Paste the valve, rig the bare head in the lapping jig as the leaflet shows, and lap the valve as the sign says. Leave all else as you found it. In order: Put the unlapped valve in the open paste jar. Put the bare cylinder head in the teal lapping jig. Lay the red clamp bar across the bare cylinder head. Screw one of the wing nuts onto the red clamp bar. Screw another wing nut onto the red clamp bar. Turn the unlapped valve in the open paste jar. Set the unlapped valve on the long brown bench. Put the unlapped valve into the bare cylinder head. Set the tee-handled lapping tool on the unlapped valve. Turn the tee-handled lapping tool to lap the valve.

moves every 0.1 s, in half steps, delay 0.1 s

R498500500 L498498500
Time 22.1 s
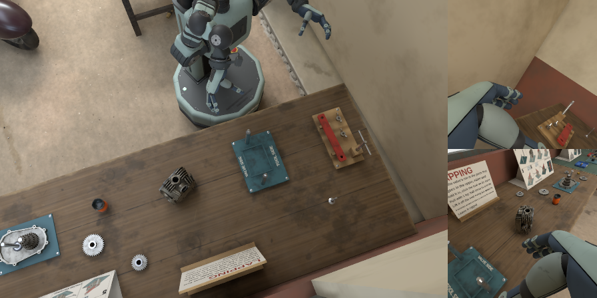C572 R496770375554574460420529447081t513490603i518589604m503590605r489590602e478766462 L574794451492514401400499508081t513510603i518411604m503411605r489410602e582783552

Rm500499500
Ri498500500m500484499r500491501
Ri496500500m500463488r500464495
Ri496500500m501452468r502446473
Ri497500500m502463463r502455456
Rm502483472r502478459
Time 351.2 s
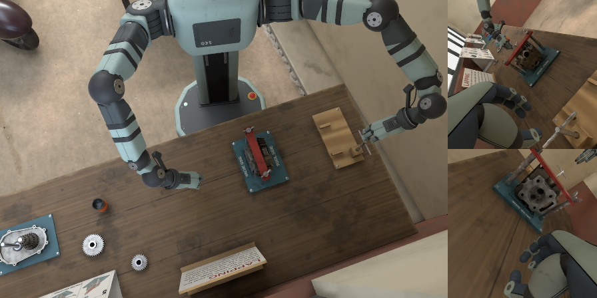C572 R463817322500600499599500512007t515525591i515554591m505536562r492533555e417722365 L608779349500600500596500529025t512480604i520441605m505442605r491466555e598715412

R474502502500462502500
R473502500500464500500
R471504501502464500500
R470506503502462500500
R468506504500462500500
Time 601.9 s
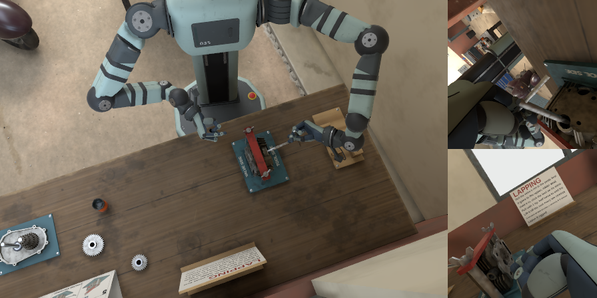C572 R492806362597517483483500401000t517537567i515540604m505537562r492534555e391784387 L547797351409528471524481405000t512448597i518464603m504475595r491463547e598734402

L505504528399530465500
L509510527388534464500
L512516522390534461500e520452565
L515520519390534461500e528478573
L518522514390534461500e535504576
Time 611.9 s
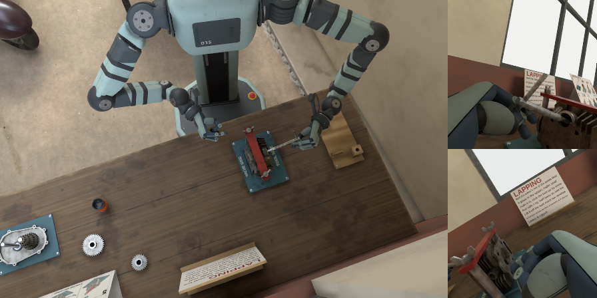C572 R493806362597517483483500401000t517537567i515540604m505537562r492534555e391784387 L550805350410529469482541590000t513448597i518464603m504475595r491463546e608753419

L511492510539488515500
L506490515573476527500
Re498498499 L504490517588470532500e525446593
L502492518590470531500
L503492514591470533500
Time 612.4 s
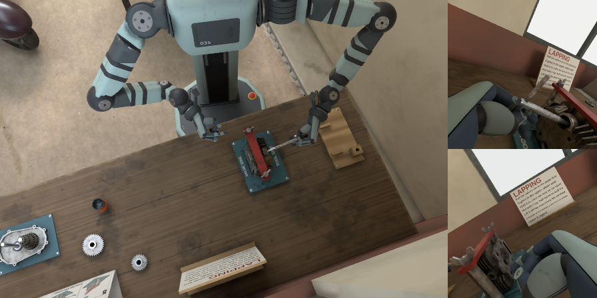C572 R492806362597517484483500401000t517537567i515540604m505537562r492534555e391784387 L549804353410530469465489593000t512448597i518464603m504475595r491463546e612744430

L502490510595470534500
L504490507599468535500
L505488505603466534500
L507488502605464534500
L508486500609462533500
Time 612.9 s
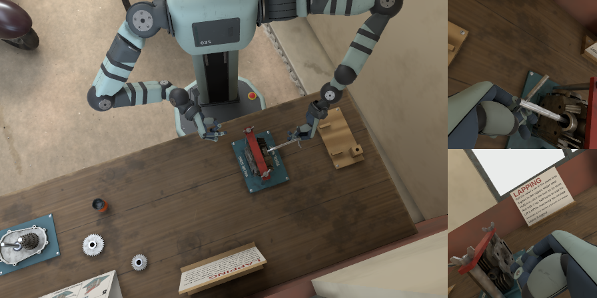C572 R492806362597517483483500401000t517537567i515540604m505537562r492534555e391784387 L547802355409529471462416538000t512448597i518464603m504475595r491463546e611730432

L510486500611462534500
L512488497614462536500
L511490495614462536500
L513492493614462536500
L515494492612462536500
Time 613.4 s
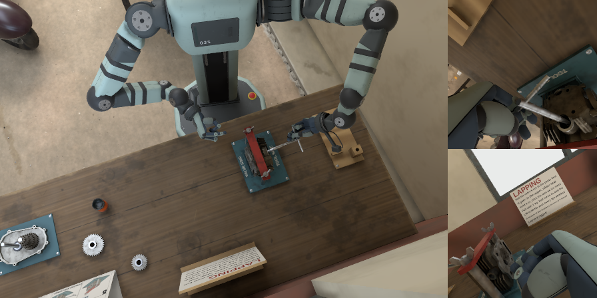C572 R492806362597517483483500401000t517537567i515540604m505537562r492534555e391784387 L546798354409529471494420441000t512448597i518464603m504475595r491463547e601720412

L515496492614462536500
L513496495605466532500
L510496506535486510500
L507498519451512483500
L505502528401528467500
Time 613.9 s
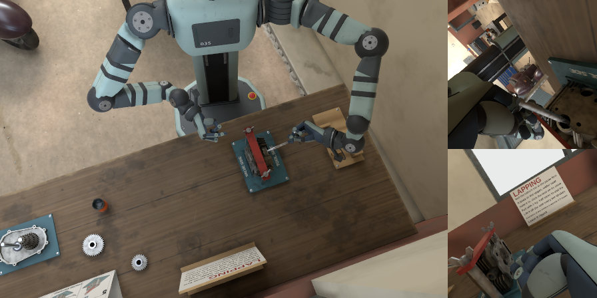C572 R492806362597517483483500401000t517537567i515540604m505537562r492534555e391784387 L546797352409528470518463409000t512448597i518464603m504475595r491463546e599731404

L507508529390534461500
L512516524390534461500
L517520518390534461500e528476573
L518522514388534462500e536504578
L519524510388534462500e540532579
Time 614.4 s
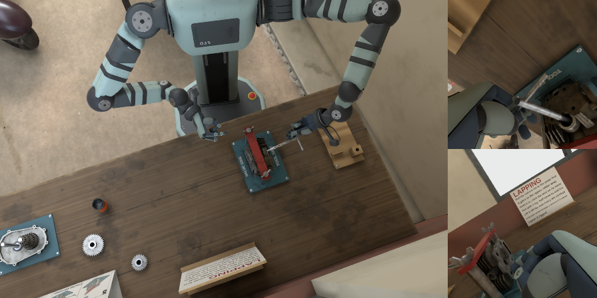C572 R492806362597516483483500401000t517537567i515540604m505537562r492534555e391784387 L546800356409528470480406472000t512448597i518464603m504475595r491463547e603719417

L520522505390532461500e540556577
L521522501392530463500e541580581
L521520495394530464500e533596574
L521518493397528466500
L522514490401526467500t507480485
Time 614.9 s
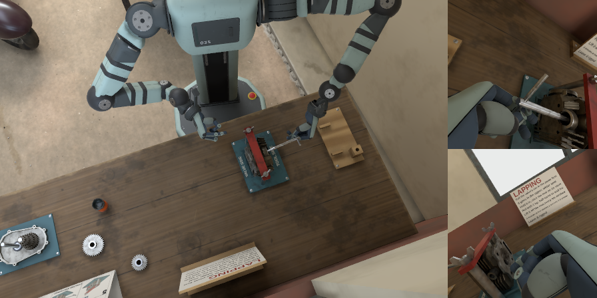C572 R492806363597517483483500401000t517537567i515540604m505537562r492534555e391784387 L548804355409528471460437566000t513448597i518464603m504475595r491463546e612734435

L522510488406524468500
L523506486406524468500
L519498485397528468500
L516492490409526473500t507480484
L511488503476504496500
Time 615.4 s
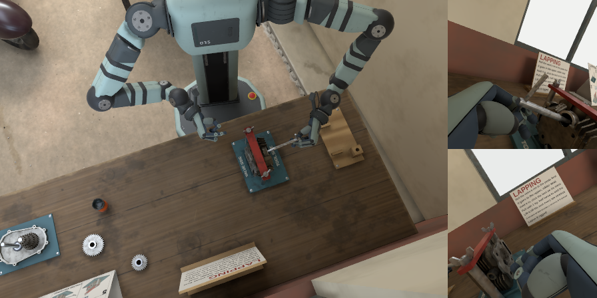C572 R492806362597517483483500401000t517537567i515540604m505537562r492534555e391784387 L549806351409530470476521595000t513448597i518464603m504475595r491463546e611747426

L507488513548480519500
L504488517584470531500
Re498498499 L504490517588470532500e517464586
L503492514591470533500
L504492509597468534500
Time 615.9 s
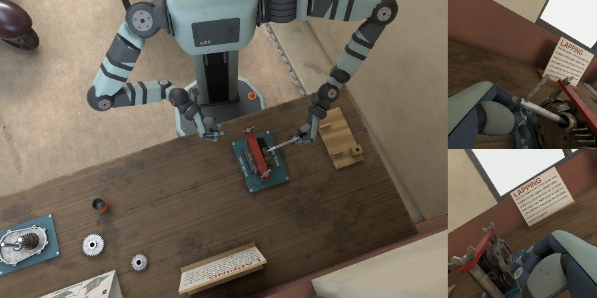C572 R492806363597517484483500401000t517537567i515540604m505537562r492534555e391784387 L548804354409530470461472588000t513448597i519464603m504475595r491463546e613742435

L506490507601466535500
L505488505603466534500
L507486502605464534500
L508486500609462533500
L510486500611462534500
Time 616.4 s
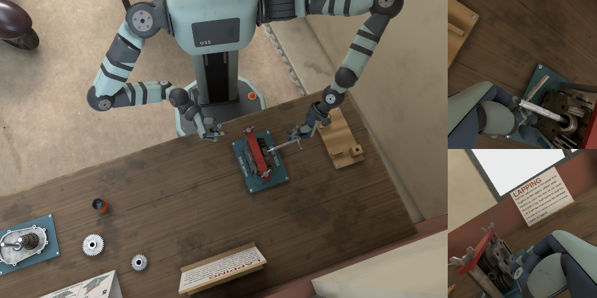C572 R492806362597517483483500401000t517537567i515540604m505537562r492534555e391784387 L547801355409529471465408517000t513448597i518464603m504475595r491463546e609725428

L512488497612462536500
L513490495612462536500
L513492493614462536500
L515494492614462536500
L515496492614462536500
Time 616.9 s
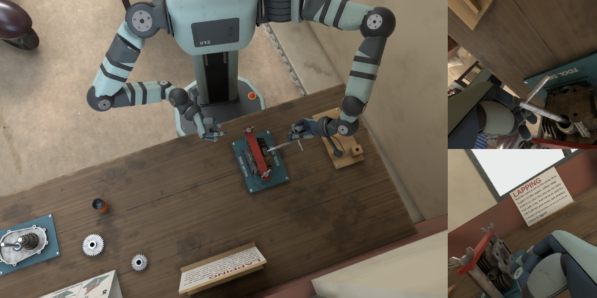C572 R492806362597517483483500401000t517537567i515540604m505537562r492534555e391784387 L546798353409528471508442419000t512448597i518464603m504475595r491463547e599726406

L513496495607464533500
L514498499571476522500
hold
hold
hold
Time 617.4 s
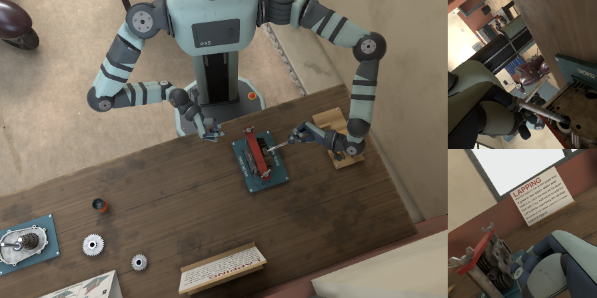C572 R492806362597517483483500401000t517537567i515540604m505537562r492534555e391784387 L547797351409528471528491404000t512448597i518464603m504475595r491463547e598738401

L508500517457512486500
L506500523414526470500
L507504527392532463500t507480485
L509510527390534461500e514428558
L512516524388534462500
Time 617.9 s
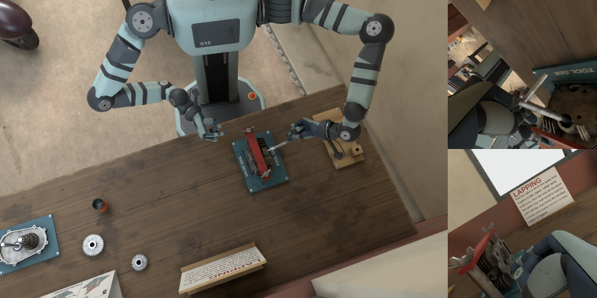C572 R492806362597516483483500401000t517537567i515540604m505537562r492534555e391784387 L546797354409528470505436424000t513448597i518464603m504475595r491463547e599726407

L515520519388534462500
L518522514390532461500
L519522510390532461500
L520522505391532461500t507480484
L521522501392532463500
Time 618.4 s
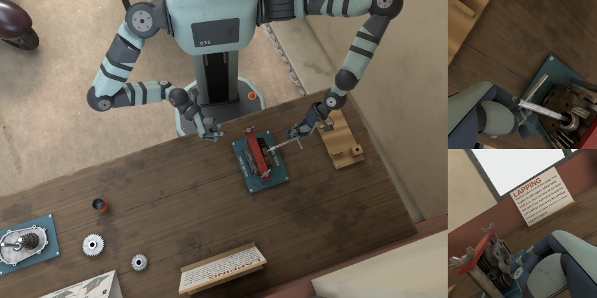C572 R492806362597516484483500401000t517537567i515540604m505537562r492534555e391784387 L546802356409528471464410525000t512448597i518464603m504475595r491463547e609725429

L521520495394530464500
L522518490397528466500
L522514488401526467500
L524510488406524468500
L521504486404524468500
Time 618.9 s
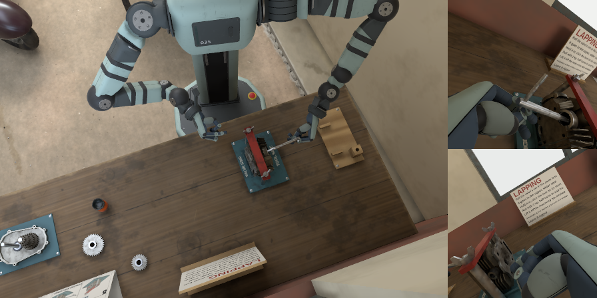C572 R492806363597517483483500401000t517537567i515540604m505537562r492534555e391784387 L549805353409529471464477590000t513448597i518464603m504475595r491463546e612742434

L519496487397528468500
L517490492413524474500
L511490503483502496500
L507488513550480521500
L504488517582470531500
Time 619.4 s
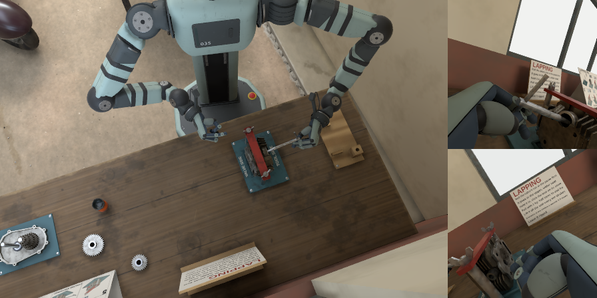C572 R492806362597517484483500401000t517537567i515540604m505537562r492534555e391784387 L549805351410530470475520595000t513448597i518464603m504475595r491463547e610749423

Re498498499 L504490517588470532500e517466584
L505492513591470533500e508470566
L504492509595468534500e498460519
L506490507599466533500e487430470
L505488505603466534500e475412442
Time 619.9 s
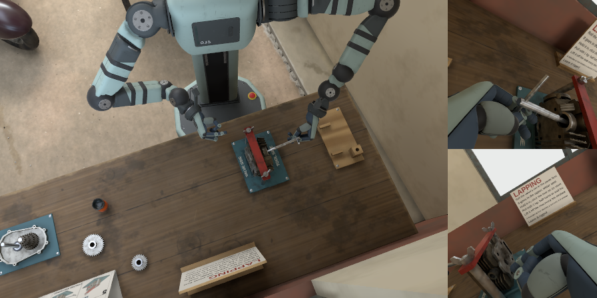C572 R492806363597517483483500401000t517537567i515540604m505537562r492534555e391784388 L548803355409529470459439568000t513448597i518464603m504476595r491463546e613738437

L507486502607464533500e466414430
L508486500610462535500
L510486500611462534500
L512488497612462536500
L513490495614462536500
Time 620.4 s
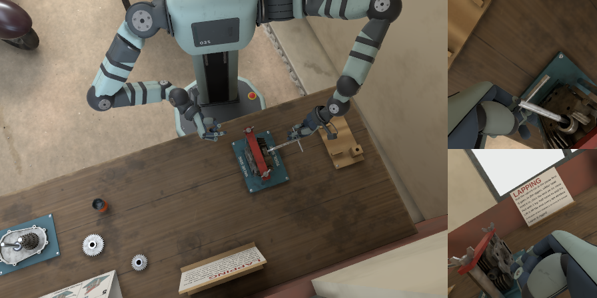C572 R492806362597516483483500401000t517537567i515540604m505537562r492534555e391784387 L546800355409529471482408466000t512448597i518464603m504476595r491463547e603719416

L513492493614462536500
L515494492614462536500
L515496492614462536500
L513496495600466531500
L510496508527490508500
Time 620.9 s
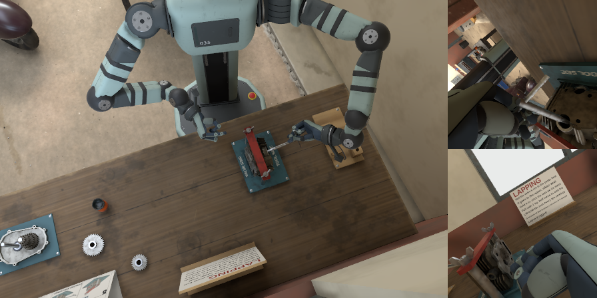C572 R492806362597517483483500401000t517537567i515540604m505537562r492534555e391784388 L546797352409529471520469407000t512448597i518464603m504475595r491463547e598730403

L505498521444514481500
L505504528399528465500
L509510529390534461500t507480485
L514516523390534461500
L517520518390534461500e528478573
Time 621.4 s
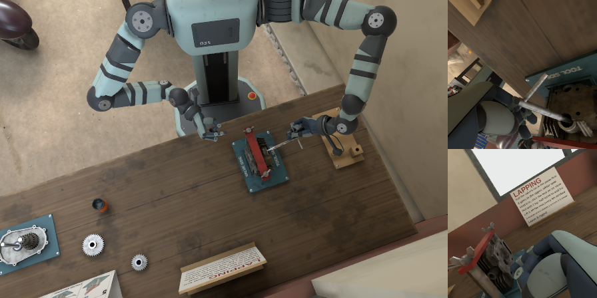C572 R492806362597516483483500401000t517537567i515540604m505537562r492534555e391785388 L545799355409528470491416446000t512448597i518464603m504475595r491463547e601720413

L518522514388534462500e536506578
L519524510390534461500e540534577
L520522505392532463500e542560580
L521522501392530463500e538584577
L521520495394530464500e530596571
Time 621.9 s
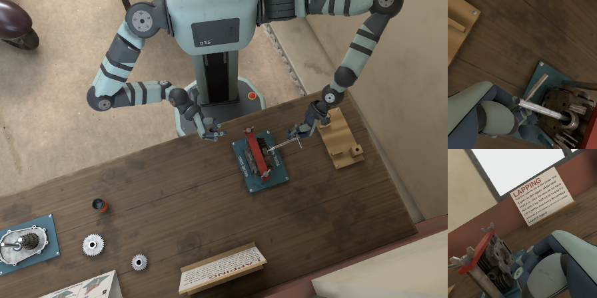C572 R492806362597517483483500401000t517537567i515540604m505537562r492534555e391784388 L547803356409528471462414535000t513448597i518464603m504475595r491463547e609725429

L522516490397528466500
L522514488401526467500
L522510488406524468500
L521504486404526468500
L519496487397528468500
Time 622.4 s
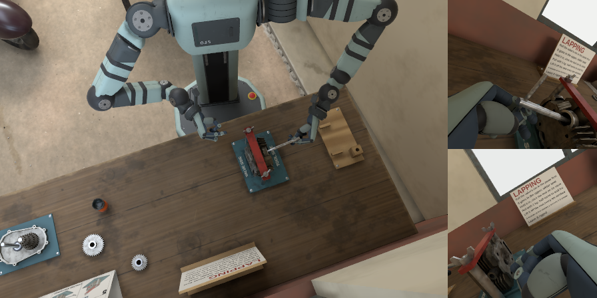C572 R492806362597517483483500401000t517537567i515540604m505537562r492534555e391784387 L549806353409530471465486593000t513448597i518464603m504475595r491463546e612742434

L516492490402528471500
L514492499438516482500t507480484
hold
hold
L512494505
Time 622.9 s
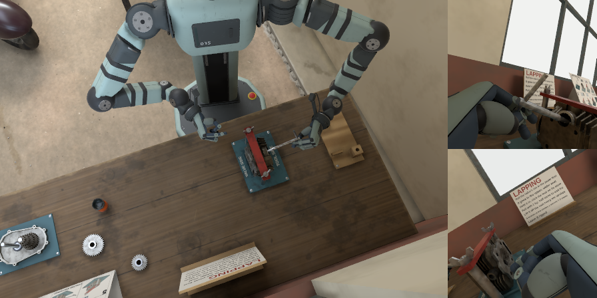C572 R492806362597517483483500401000t517537567i515540604m505537562r492534555e391784388 L549805351410530469483540590000t513448597i519464603m504475595r491463546e608752420

L511494503510496506500
L510494508544484518500
L506492515577474528500
L504490517591470533500
L504492516590470531500e515460585
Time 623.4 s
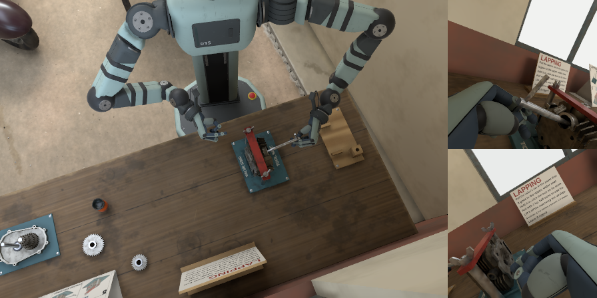C572 R492806362597517484483500401000t517537567i515540604m505537562r492534555e391784387 L549805352409530470469502595000t513448597i519464603m504475595r491463546e611746427

L503492512590470531500
L502490510595468534500
L504490507601466535500
L505488505605464534500
L507486502607464533500
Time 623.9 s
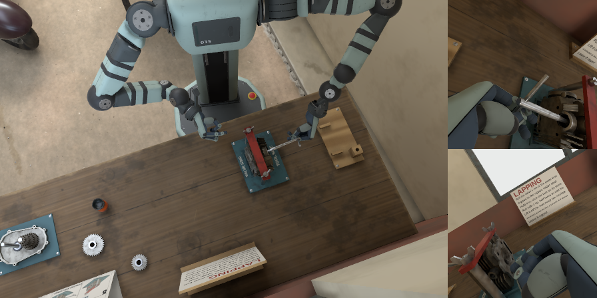C572 R492806362597517483483500401000t517537567i515540604m505537562r492534555e391784388 L547803355409529471460419543000t513448597i518464603m504475595r491463546e611729431

L508486500610462535500
L510486498611462534500
L512488497612462536500
L511490495612462536500
L513494493614462536500
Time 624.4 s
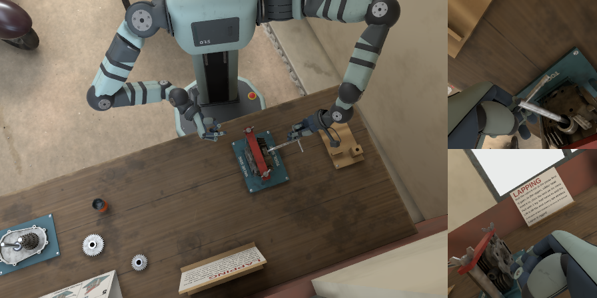C572 R492806362597517483483500401000t517537567i515540604m505537562r492534555e391784388 L546799354409528471491416446000t512448597i518464603m504476595r491463547e601721412

L515496492614462536500
L515496492614462536500
L514494497594468530500
L509496510518492506500
L505500521439516478500
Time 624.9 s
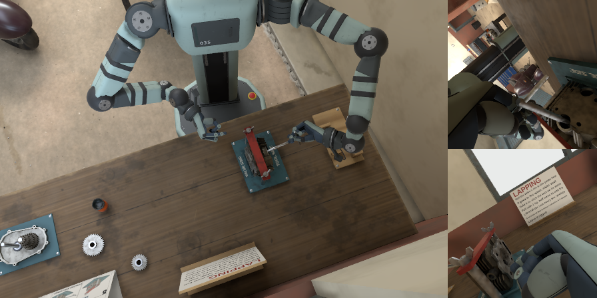C572 R492806362597517483483500401000t517537567i515540604m505537562r492534555e391784388 L546797351409528471524481405000t512448597i518464603m504476595r491463547e598734402

L505504528397530466500t507480485
L509510527390534461500
L514516521390534461500
L517520518390534461500
L518522514388534462500e536512580
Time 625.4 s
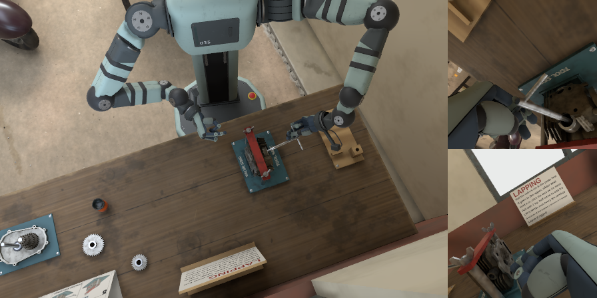C572 R492806362597516483483500401000t517537567i515540604m505537562r492534555e391784388 L546799356409528470487411457000t512448597i518464603m504475595r491463547e602720414

L519524510388532462500e541538581
L519522503390532461500e540564577
L520522499394530462500e538584577
L521520495396530464500
L520518491397528466500
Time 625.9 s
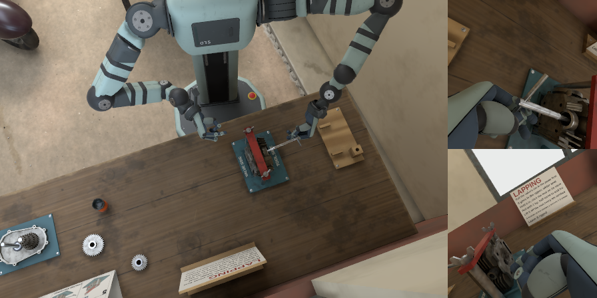C572 R492806362597517483483500401000t517537567i515540604m505537562r492534555e391784387 L547804356409529471460426554000t513448597i518464603m504475595r491463546e611730433

L522514488401526467500
L522510488406524468500
L521504486404526468500
L519496487397530468500
L515492492420522476500
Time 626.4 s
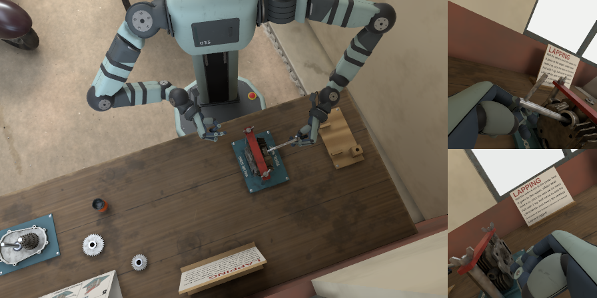C572 R492806362597517483483500401000t517537567i515540604m505537562r492534555e391784387 L549806351409530470474516595000t513448597i518464603m504475595r491463546e610747425

L509490504490498500500
L505488513555478521500
L505488519584470531500t507480484
L504490517588470532500
L503492512591470533500e506472558
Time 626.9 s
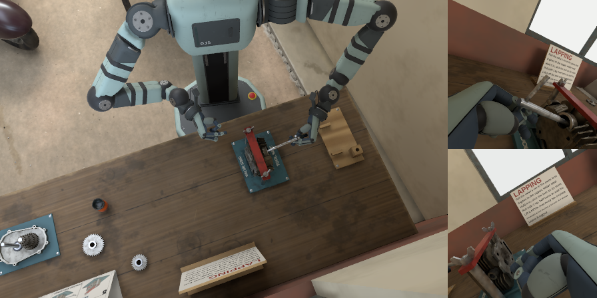C572 R492806363597516483483500401000t517537567i515540604m505537562r492534555e391785388 L549804353410530469462478590000t513448597i519464603m504475595r491463546e613742435

L504492507597468534500
L504490507601466535500
L505488505603466534500
L507486502605464534500
L508486500610462535500
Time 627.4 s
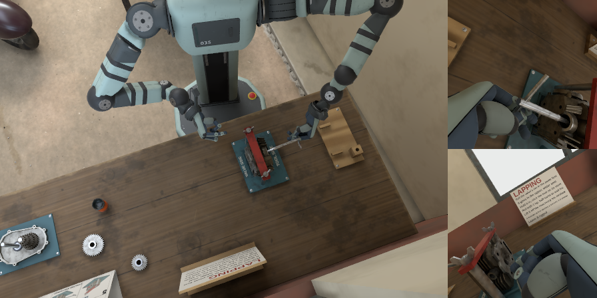C572 R492806362597517483483500401000t517537567i515540604m505537562r492534555e391785387 L547802355409529471462414534000t513448597i518464603m504475595r491463546e610729431

L510486498612462536500
L511488495614462536500
L513490495614462536500
L513494493614462536500
L515496492614462536500
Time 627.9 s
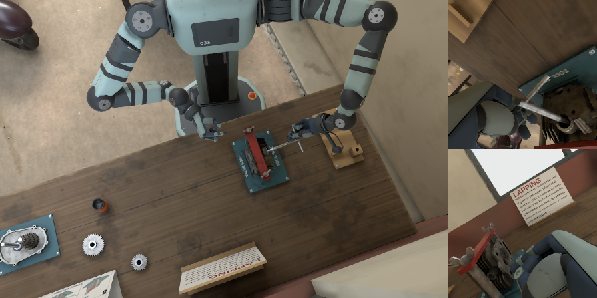C572 R492806362597517483483500401000t517537567i515540604m505537562r492534555e391785387 L546798353409528471500429430000t512448597i518464603m504476595r491463547e599723408

L515496492614462536500
L514496497594468528500
L509496510517492504500
L505498521439516480500
L505504528397530466500
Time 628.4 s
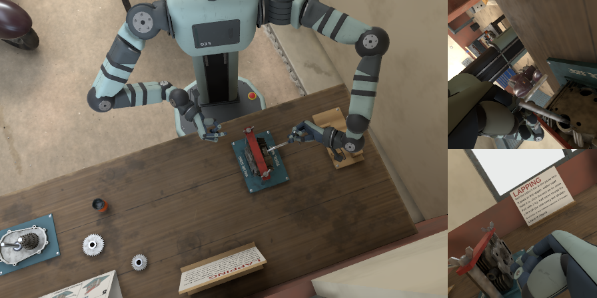C572 R492806362597517483483500401000t517537567i515540604m505537562r492534555e391785388 L546797353409528470517460410000t513448597i518464603m504476595r491463546e599730405

L509510527390534461500
L514516521388534462500e523454568
L517520518390534461500e530482573
L518522514390534461500e535508576
L519524510389532459500e537534575
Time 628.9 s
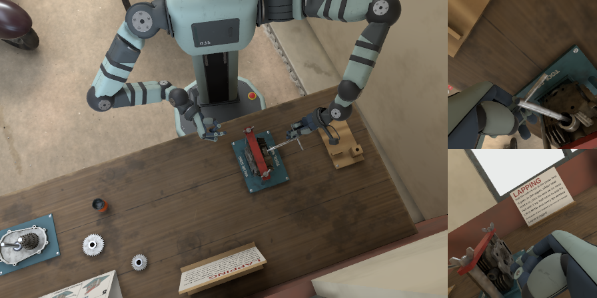C572 R492806362597516483483500401000t517537567i515540604m505537562r492534555e391784388 L546800356409528470478405477000t513448597i518464603m504475595r491463547e603720418

L519524503390532461500e542562578
L520522499392530463500e537586575
L521520495395530466500e530596571
L520518491397528466500e520584547
L522514488401526467500
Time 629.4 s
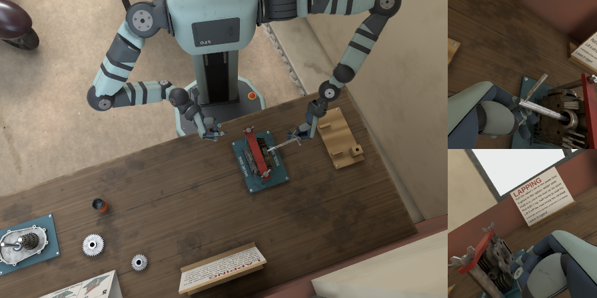C572 R492806363597517483483500401000t517537567i515540604m505537562r492534555e391784387 L548805355409528471460447575000t513448597i518464603m504476595r491463546e613739437

L522510488406524468500
L521504486406526468500
L519496487397528468500
L514492490405526472500
L505494497443516485500
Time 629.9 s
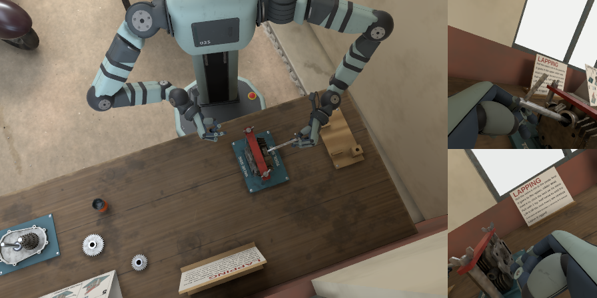C572 R492806362597517483483500401000t517537567i515540604m505537562r492534555e391784387 L549806351409530470477525594000t513448597i518464603m504476595r491463546e610747425

L498498499479504497500
L492500500
L487500499
Lt506481485
hold
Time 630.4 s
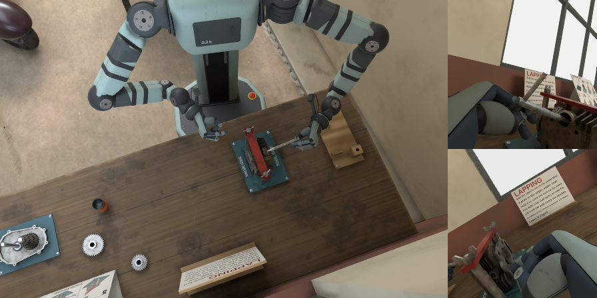C572 R493806363597517484483500401000t517537567i515540604m505537562r492534555e391784387 L549806350410529468482541589000t513448597i518464603m504476595r491463546e608753418

hold
hold
L503496505
L510494506
L514492507
L512492507505500503500
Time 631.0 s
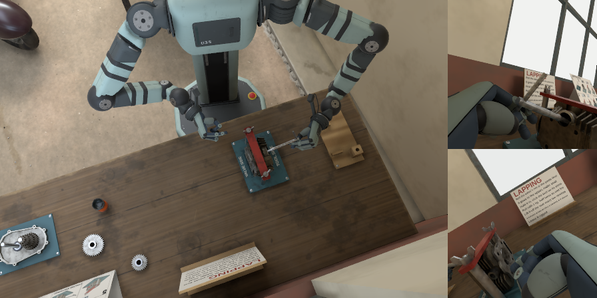C572 R493806362597517483483500401000t517537567i515540604m505537562r492534555e391784388 L549805350410529469482541590000t513448597i518464603m504476595r491463546e608753419

L509492510536488514500
L506490515570476526500
Re500500498 L502490518586472532500t507480485e526446590
Re501500498 L502492518588472532500e518460588
L503492514590470531500
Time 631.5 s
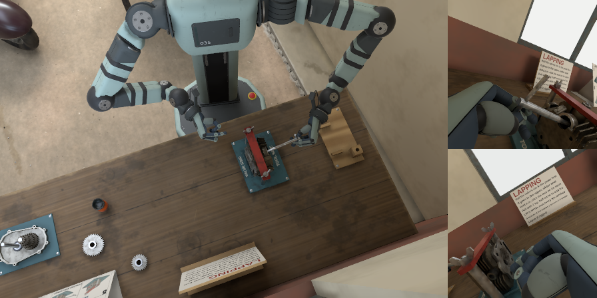C572 R492806362597517483483500401000t517537567i515540604m505537562r492534555e391784388 L549805352410529469468499595000t512448597i518464603m504476595r491463546e612745430

L502490510594470532500
L504490507599468535500
L506490507603466534500
L507488504607464533500
L506486501609462533500
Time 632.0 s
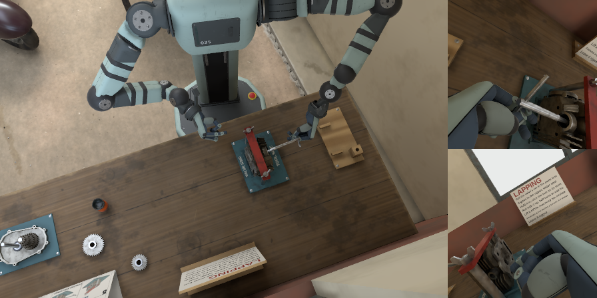C572 R492806362597517483483500401000t517537567i515540604m505537562r492534555e391784387 L547802355409529471461417540000t512448597i518464603m504476595r491463546e609726428

L508486500611462534500
L510488498612462536500t507480484
L511490495612462536500
L513492493614462536500
L515494492614462536500
